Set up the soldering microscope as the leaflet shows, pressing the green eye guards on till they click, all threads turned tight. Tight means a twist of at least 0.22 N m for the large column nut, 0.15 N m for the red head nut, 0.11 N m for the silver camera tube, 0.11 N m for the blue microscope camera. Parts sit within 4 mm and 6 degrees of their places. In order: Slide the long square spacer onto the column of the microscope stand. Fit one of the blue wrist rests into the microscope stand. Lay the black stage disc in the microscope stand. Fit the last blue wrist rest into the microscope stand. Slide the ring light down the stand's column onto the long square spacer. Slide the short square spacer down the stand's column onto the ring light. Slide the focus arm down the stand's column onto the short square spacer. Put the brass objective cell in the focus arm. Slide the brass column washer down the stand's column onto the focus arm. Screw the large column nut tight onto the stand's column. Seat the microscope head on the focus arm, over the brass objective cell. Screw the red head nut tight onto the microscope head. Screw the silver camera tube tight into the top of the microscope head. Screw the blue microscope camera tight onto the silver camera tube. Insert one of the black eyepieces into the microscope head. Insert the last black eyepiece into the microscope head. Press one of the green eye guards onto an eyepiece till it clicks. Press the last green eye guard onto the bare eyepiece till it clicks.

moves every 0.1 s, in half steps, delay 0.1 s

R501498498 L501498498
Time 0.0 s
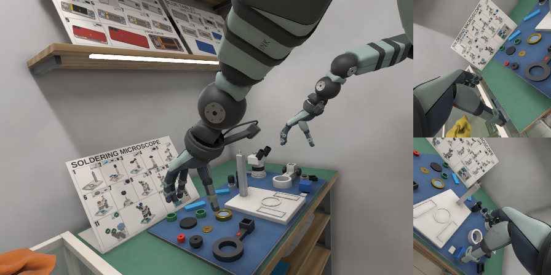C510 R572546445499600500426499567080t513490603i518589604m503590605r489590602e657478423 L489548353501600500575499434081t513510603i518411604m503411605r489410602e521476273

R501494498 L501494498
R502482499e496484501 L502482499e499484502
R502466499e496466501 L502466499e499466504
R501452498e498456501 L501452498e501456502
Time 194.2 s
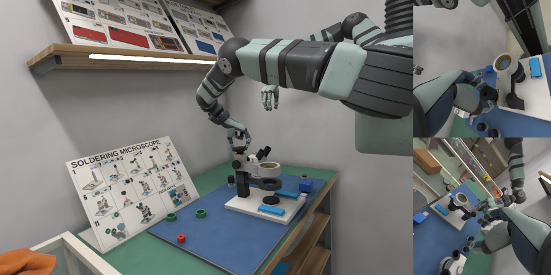C510 R567518494500600500428500431042t513512604i520567605m506567605r492534555e645450477 L525549458500600499400500491030t513482604i519440605m505439606r492464547e522478394

hold
L501498496500496500500t499492498i500504499m500504499
L501498496500494500500t501500500i500500501m500501500
L501498496500490500500t500501500i500499500m500499500
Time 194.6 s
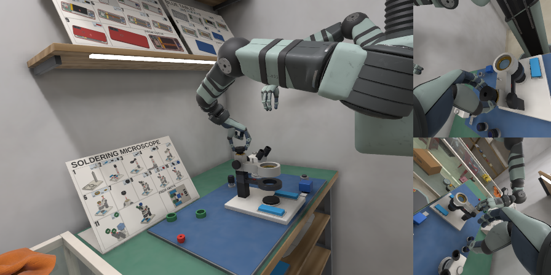C510 R567518494500600500428500431042t513512604i520567605m506567605r492534555e645450477 L525549458500600499401500489032t513483604i520439606m505439606r492464547e521478393

L501498496500482500500
L501500496500464500500i500499500m500499500
L501500496500442500500t501501500i500498500m500499500
L501498496500418500500t501504500i500495500m500495500
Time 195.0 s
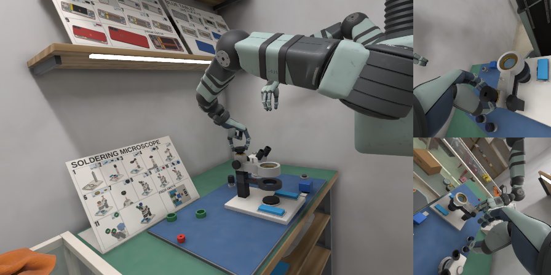C510 R567518494500600500428500431042t513512604i520567605m506567605r492534555e645450477 L525549458501600499410500456036t512485604i520437606m505437606r492464547e520472389

L503498495500402500500t501505500r500501504e490444447
L503498495501394502500r500502505
L501498498501392502500t500501500r500502506
L500498500501392502500m501499500r500501504
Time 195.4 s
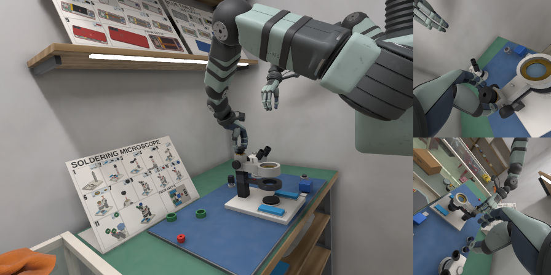C510 R567518494500600500428500431042t513512604i520567605m506567605r492534555e645450477 L526549457501600499459499409043t513489604i520433606m505433606r492466552e520459379

L500498500500392500500r500500503
L500498500502392499500r500500502
L499498498502390501500e561482542
L501500498501392502500
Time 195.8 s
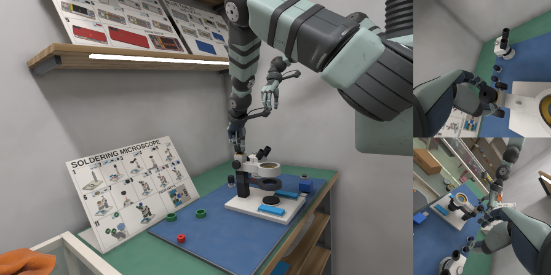C510 R567518494500600500428500431042t513512604i520567605m506567605r492534555e644450477 L525549458501600500538499407043t513489604i520433606m505433606r492466555e531452382

L502498499500396500500
L500498500500424500500
L499498498501458502500
L499500496500482500500
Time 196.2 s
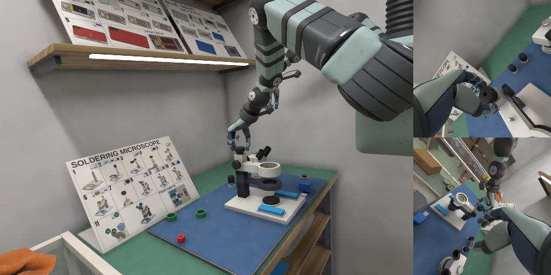C510 R567518494500600500428500431042t513512604i520567605m506567605r492534555e644450477 L526549458500600500582500442043t513489604i520433606m505433606r492466555e543453392

hold
hold
hold
hold
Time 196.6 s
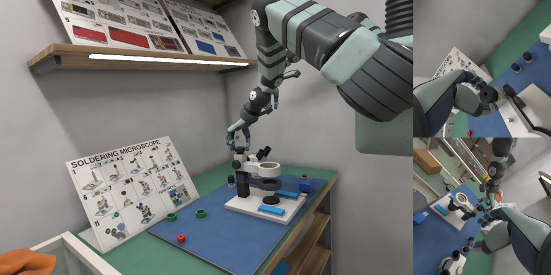C510 R567518494500600500428500431042t513512604i520567605m506567605r492534555e644450477 L525549458501600500582499443043t513489604i520433606m505433606r492466555e543454393

hold
Lt500496500i500504500m500504500
Lt500495500i500505500m500506500
Lt500495500i500505500
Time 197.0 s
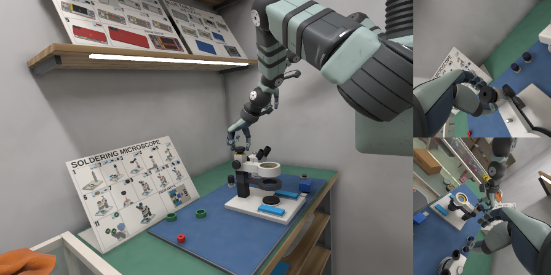C510 R567518494500600500428500431042t513512604i520567605m506567605r492534555e644450477 L526549458501600500582499443036t513485605i520437606m505436606r492466555e543454393

Lt500496500i500506500m500506500
Lt500496500i500506500m500501499
Lt500498500i500502500m500503499
Lt500491498i500504499m500506498r500500499
Lt501485497i499507498m500509498r500500497
L501498496500512500500t501489498m500507498
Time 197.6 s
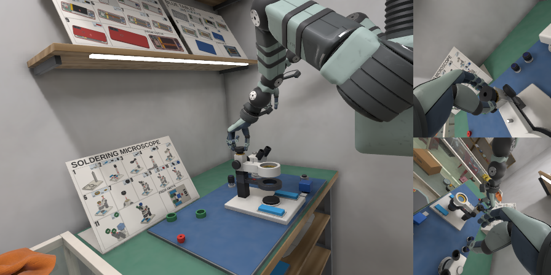C510 R567518494500600500428500431042t513512604i520567605m506567605r492534555e644450477 L525549458501600500582499443031t513483604i520439606m506438606r492466554e543454393

L501498496500534500500
L501498496502562499500t501488497m499508497r500500498
L501498496502588499500t501486497i499508498r500500498
L501498496500602500500r500500498
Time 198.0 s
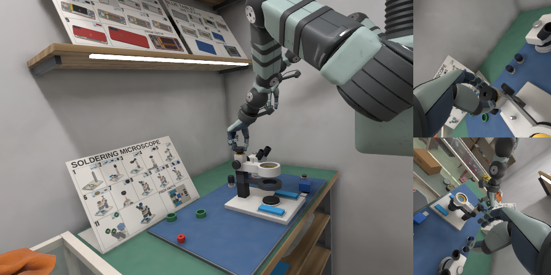C510 R567518494500600500428500431042t513512604i520567605m506567605r492534555e645450477 L525549458501600500559499419030t513482604i520439605m505439605r492466551e534452385

L501498496500608500500t501485496i499509498m500508498r500500498
L501498498500608500500r500500498
L501498498502608499500t500485496r500499498
L501498498502608499500
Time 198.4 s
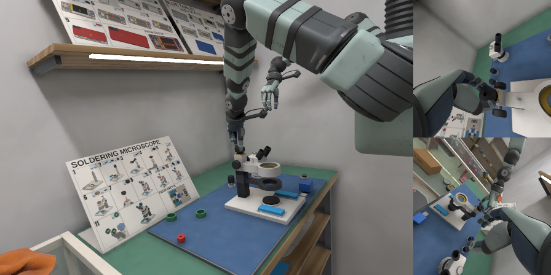C510 R567518494500600500428500431042t513512604i520567605m506567605r492534555e645450477 L525549458501600499485499401030t514482604i519439605m504439605r492466549e522458378

L501498498502608499500
L501498498500608500500
L501498498500608500500r500499499
L501498496500598500500
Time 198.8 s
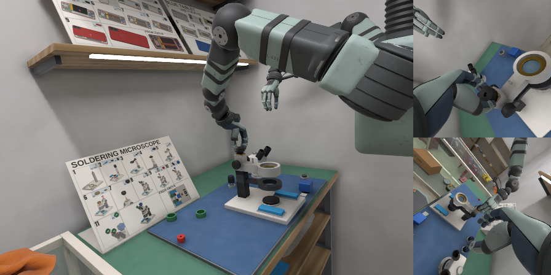C510 R567518494500600500428500431042t513512604i520567605m506567605r492534555e645450477 L525549458501600499418500442030t514482604i519440605m504439605r492465548e520469386

L501498496500582500500
L501498496500554500500
L501498496500524500500
hold
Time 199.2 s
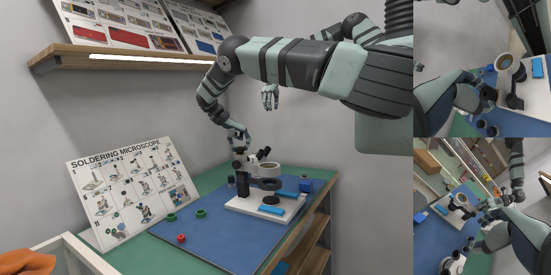C510 R567518494500600500428500431042t513512604i520567605m506567605r492534555e645450477 L525549458500600499400500491030t514482604i519440605m504439605r492464547e522478394

Lt498485496m501507498
hold
hold
L501498496500498500500t499488498i500507499m500506499
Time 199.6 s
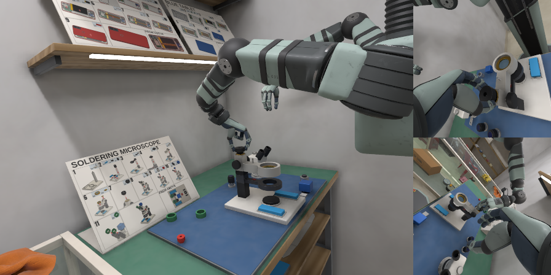C510 R567518494500600500428500431042t513512604i520567605m506567605r492534555e645450477 L525549458500600499400500491030t513482604i519440605m505439605r492464547e522478394

L501498496500494500500t500496500i500502500m500502500
L501498496500490500500t501500500i500499500m499500500
L501498496500482500500t501500500m500499500
L501498498500464500500t501500500i499499500
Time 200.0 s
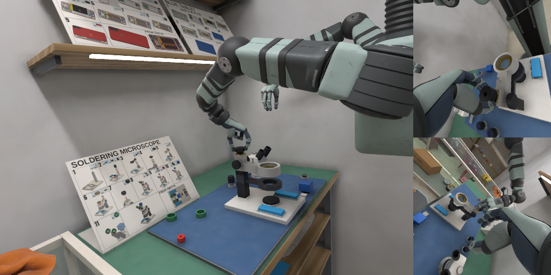C510 R567518494500600500428500431042t513512604i520567605m506567605r492534555e645450477 L525549458500600499401500485033t512484604i520439606m505438606r492464547e521476392

L501498498500442500500t501501500i499499500m500499500
L501498496500418500500t501502500i500497500m500497500
L502498493500402500500t501504500i500494500m500495500r500501502e490444445
L501498496501394502500r500501504
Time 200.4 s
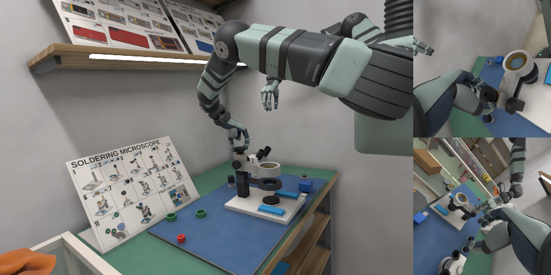C510 R567518494500600500428500431042t513512604i520567605m506567605r492534555e645450477 L525549458501600498426500432039t513486605i519435606m505435606r492464547e519465383

L501498498501392502500t500502500i500497500r500501504
L501500498502392501500i501500500m500499499r500501505
L500500500502392499500r500501504
L500498500500392500500r500501503
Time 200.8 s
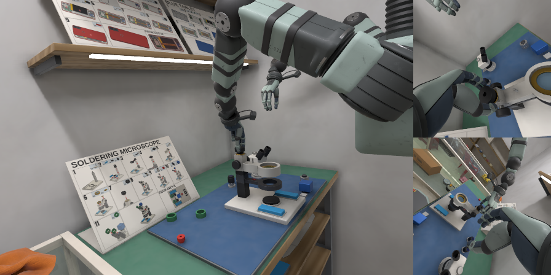C510 R567518494500600500428500431042t513512604i520567605m506567605r492534555e645450477 L526549457501600499498499400043t513488604i520433606m505433605r492466553e524455378

L500498500501390502500r500500502e562480546
L502498499501392502500
L502498499500398500500
L499498498502432499500
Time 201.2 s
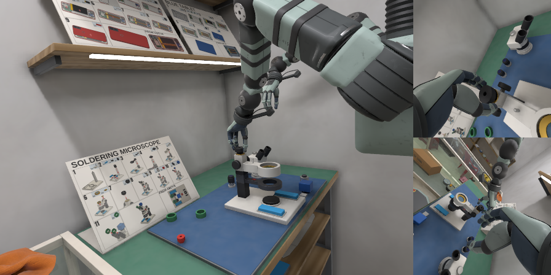C510 R567518494500600500428500431042t513512604i520567605m506567605r492534555e644450477 L526549458501600500562499422043t513489604i520433606m505433605r492466555e539453389

L499500498502470501500
L497500495500492500500
hold
hold
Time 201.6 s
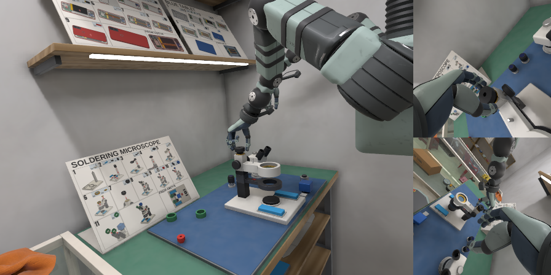C510 R567518494500600500428500431042t513512604i520567605m506567605r492534555e644450477 L525549458501600500578500438043t513489604i520433606m505433605r492466555e541453391

hold
Lt500498500i500502500m500501500
Lt500495500i500505500m500505500
Lt500495500i500505500
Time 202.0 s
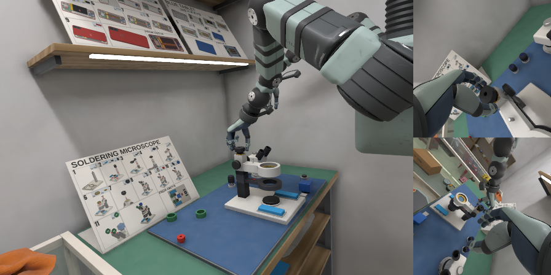C510 R567518494500600500428500431042t513512604i520567605m506567605r492534555e644450477 L526549458501600500578500438042t513488605i520434606m505433605r492466555e541453392

Lt500495500i500506500m500505500
Lt500496500i500506500m500505500
Lt500499500i500502500
Lt500496499i499503499m500501499
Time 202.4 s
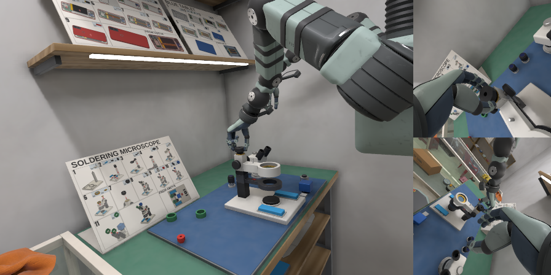C510 R567518494500600500428500431042t513512604i520567605m506567605r492534555e644450477 L525549458501600500578500438032t513483604i520439606m505438605r492466555e541453392

Lt500489498i499506499m500503499r500500498
Lt501483496i499509498m500506498
Lt501483496m500507498r500500497
L501498498500504500500t502483496i499511497m500509498
L501498498500524500500r500500498
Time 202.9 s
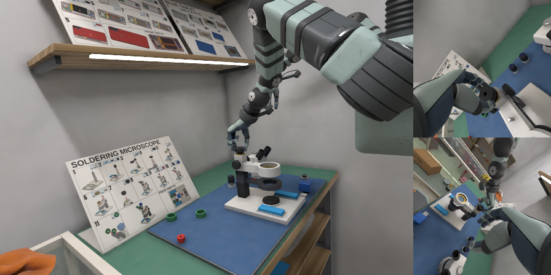C510 R567518494500600500428500431042t513512604i520567605m506567605r492534555e644450477 L525549458501600500578499437030t513482604i520440606m505439605r492466552e541453391

L501498498500548500500r500500498
L501498498500576500500r500500498
L501498498502590499500
L501498496502564499500m500507498r500500498
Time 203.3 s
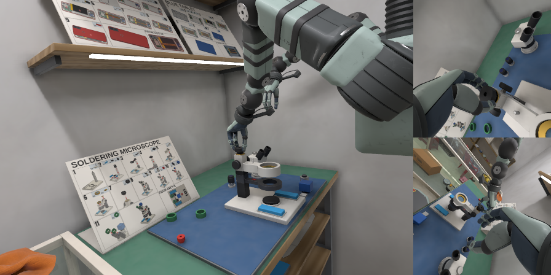C510 R567518494500600500428500431042t513512604i520567605m506567605r492534555e644450477 L525549458501600500532500405030t513482604i521440605m505440605r492466550e531453383

L503498497500528500500
L503498497
L503498497t500483496r500499499
hold
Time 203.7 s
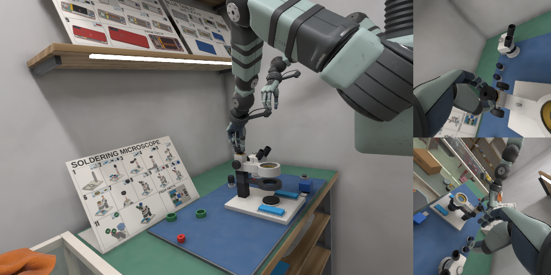C510 R567518494500600500428500431042t513512604i520567605m506567605r492534555e645450477 L525549458501600499526499404030t513482604i521440605m505440605r492466548e528453381

hold
L501498498502514499500t501479494i498512497m500509497r499499499
L501498498502526499500t503468488i497518495m500515494
L501498498500532500500t504465486i497520494m500516494
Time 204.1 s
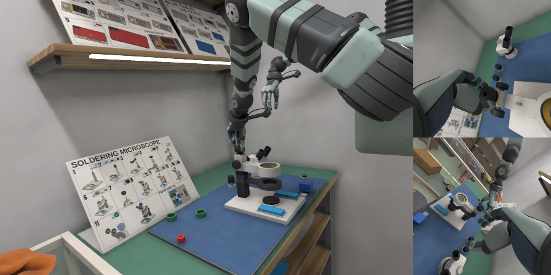C510 R567518494500600500428500431042t513512604i520567605m506567605r492534555e645450477 L525549458501600500514500401029t513481604i520440605m505440605r491464547e526454380

L501498498500532500500t504465485m500517493
L501498498500532500500i498521493
L501498498500532500500
L503498497500534500500
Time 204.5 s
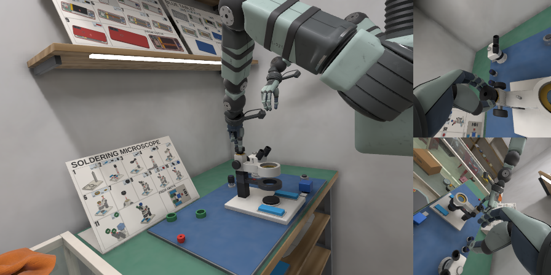C510 R567518494500600500428500431042t513512604i520567605m506567605r492534555e645450477 L525549458501600499490500400028t513481604i520440605m505440605r491464547e523456378

L503498495500534500500
L503498495500532500500
L503498495500532500500
L503498495500532500500
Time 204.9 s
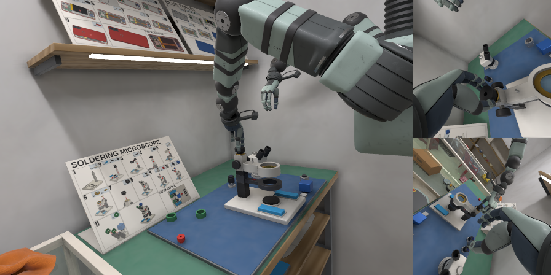C510 R567518494500600500428500431042t513512604i520567605m506567605r492534555e645450477 L525549458500600499466500406028t513481604i520440605m505440605r491464547e521458378

L503498495500532500500
L503498495500532500500
L503498495500534500500
L503498495500534500500
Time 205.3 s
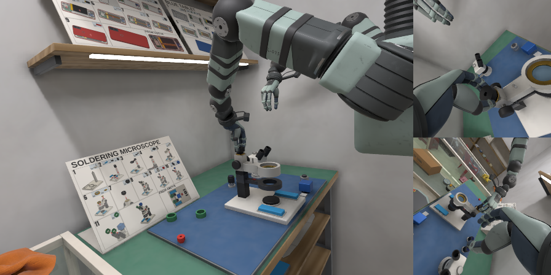C510 R567518494500600500428500431042t513512604i520567605m506567605r492534555e645450477 L525549458500600500445500417028t514481604i520440605m505440605r491464547e520461379

L503498495499532498500
L503498495499532498500
L503498495500534500500
L503498495500534500500t501465485
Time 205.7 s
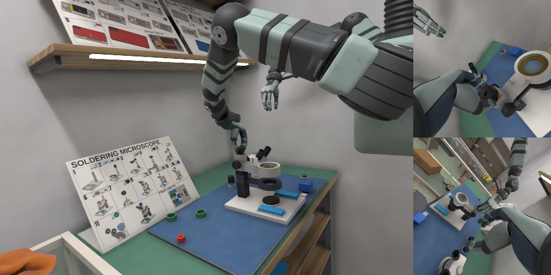C510 R567518494500600500428500431042t513512604i520567605m506567605r492534555e645450477 L525549458501600500426500432028t516481604i520440605m505441605r491464547e519465382

L504498493500532500500
L504498493500524500500
L502498493498516501500
L504498493498512501500t498465485
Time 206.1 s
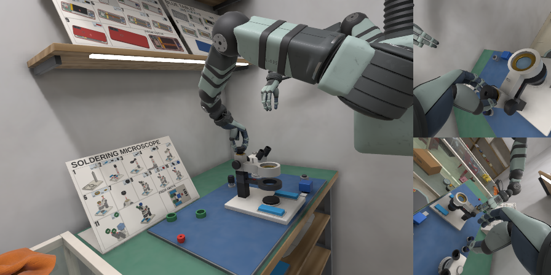C510 R567518494500600500428500431042t513512604i520567605m506567605r492534555e645450477 L525549458500600500417500444028t517481604i520440605m504441605r491464547e520467385

L501498496500498500500
hold
hold
L501498496
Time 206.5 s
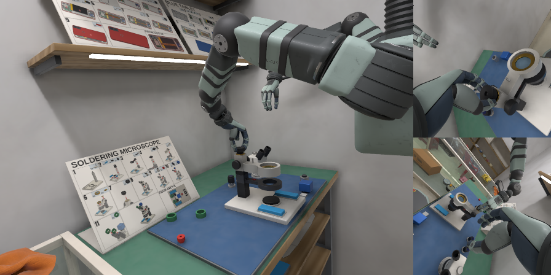C510 R567518494500600500428500431042t513512604i520567605m506567605r492534555e645450477 L525549458500600500418500443028t516481604i520440605m505441605r491464547e519467385

Lt497465485
L501498496500502500500
L501498496500512500500
L501498496500522500500
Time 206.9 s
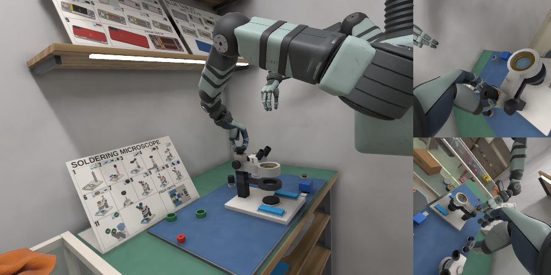C510 R567518494500600500428500431042t513512604i520567605m506567605r492534555e645450477 L525549458500600500415500447028t516481604i520440605m505441605r491464547e520468385

L501498496500528500500
L501498496500528500500
L502498493500520500500
L502498493t495465485
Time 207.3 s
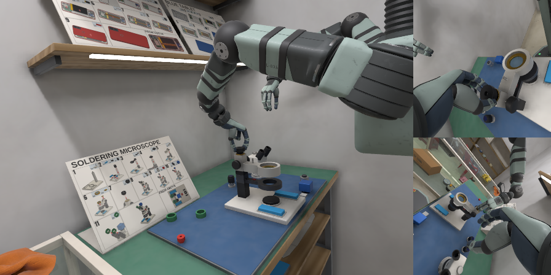C510 R567518494500600500428500431042t513512604i520567605m506567605r492534555e645450477 L525549458500600500408500460028t516481604i520440605m504441605r491464547e520471388

hold
hold
hold
L501498496500500500500t493465485
hold
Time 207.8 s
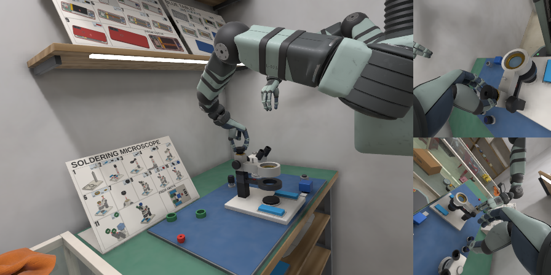C510 R567518494500600500428500431042t513512604i520567605m506567605r492534555e645450477 L525549458500600500409500459028t516481604i520440605m504441605r491464547e520471388

hold
hold
L501498496500500500500
hold
Lt493465485i498520494
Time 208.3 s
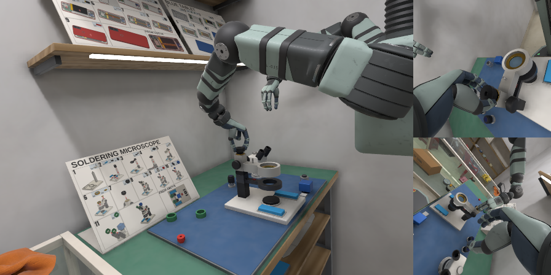C510 R567518494500600500428500431042t513512604i520567605m506567605r492534555e645450477 L525549458500600500409500458028t515481604i520440605m504441605r491464547e520471388

hold
Lt497474491i499516496m500512495
Lt497491498i500506499m500504499
Lt500501500i499500500m500499500
Li500499500
Lt499500500m500499500
Lt499500500i500499500m500499500
Lt499502500i500498500m500497500
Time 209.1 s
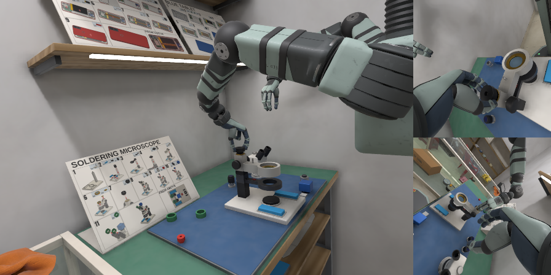C510 R567518494500600500428500431042t513512604i520567605m506567605r492534555e645450477 L525549458500600500409500459033t516484605i520437606m504439605r491464547e520471388

Lt498507500i500494500m501492500r500501502
Lt498508500i500492500m501489500r500501504
Lt498505500i500495500m501494500r501501504
Li500499500m501499500r501501505
Lt499500500r500501504
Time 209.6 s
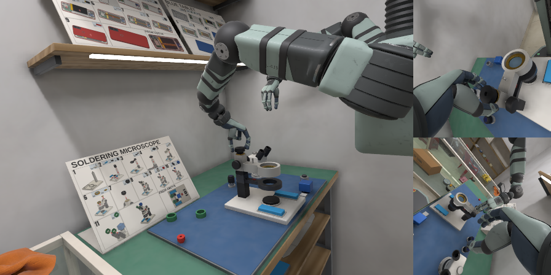C510 R567518494500600500428500431042t513512604i520567605m506567605r492534555e645450477 L525549458500600500409500459048t514491605i520430606m505429605r492466551e520471388

Lm500502500r500500503
Lm500501500r500500502
hold
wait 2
R499486502500506500500t500498500i500502500m500502500 L501482496500504500500
